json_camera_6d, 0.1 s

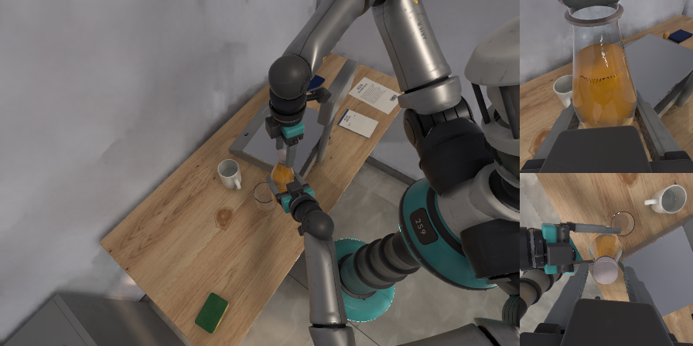R 60 -46 619, 5 49 87, -37 -80 47, 47. L 60 9 738, -28 -47 84, 93 -33 13, 60. Camera 893, -6 -49 -87
{"right": {"position": [0.060, -0.046, 0.619], "rotation": [-0.926, 0.349, -0.144, -0.374, -0.798, 0.473], "gripper": 0.047}, "left": {"position": [0.060, 0.009, 0.738], "rotation": [-0.217, -0.818, -0.533, 0.935, -0.332, 0.128], "gripper": 0.060}}

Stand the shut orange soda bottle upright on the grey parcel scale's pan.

{"right": {"position": [0.060, -0.045, 0.620], "rotation": [-0.926, 0.348, -0.143, -0.373, -0.798, 0.474], "gripper": 0.047}, "left": {"position": [0.060, 0.008, 0.737], "rotation": [-0.217, -0.818, -0.533, 0.935, -0.331, 0.128], "gripper": 0.053}}
